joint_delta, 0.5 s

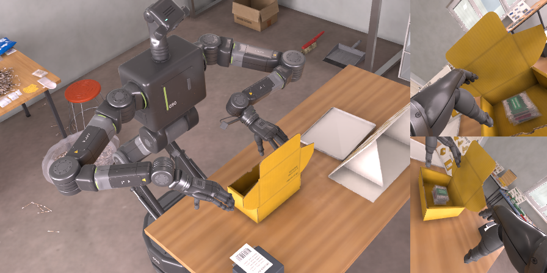R joints 78 72 -76 118 81 -45 6, 469 -228 169, 13 12 -98, 75 64 18, 96, tips 15 -12 123, 21 105 125, 4 106 125, -13 107 122, -28 101 104. L joints 81 34 -91 129 16 -95 92, 471 71 164, 40 0 -91, -91 0 -40, 96, tips 15 12 123, 21 -106 124, 4 -107 125, -13 -107 122, -28 -104 102. Torso joints 265. Base. Camera 1273 -872 1381, -58 47 -66, 70 71 -11

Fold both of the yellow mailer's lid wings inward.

R481516504519444537601486t500515502i500490501m500490500r500490500l500490504 L483610480561420587487491t500490501i500510501m500511500r500510500l500507504 B500500500
